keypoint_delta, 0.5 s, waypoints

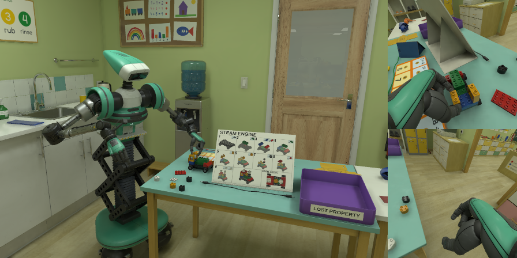R -326 503 1394, 38 91 17, 39 1 -92, 27, tips 15 18 124, 15 76 125, 6 44 74, -10 40 66, -22 39 59. L 14 570 1740, -20 89 -41, -89 0 45, 15, tips 16 -26 124, 15 -67 125, 7 -45 62, -10 -43 56, -22 -42 51. Base. Camera 655, 0 23 97, 100 -1 0

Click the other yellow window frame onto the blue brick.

R501500500498500503501500495t500500500i500499500m500500500r500500500l501500500 L501501500512500493486500506t500480494i503518495m500501501r500500500l500500500 B500500500
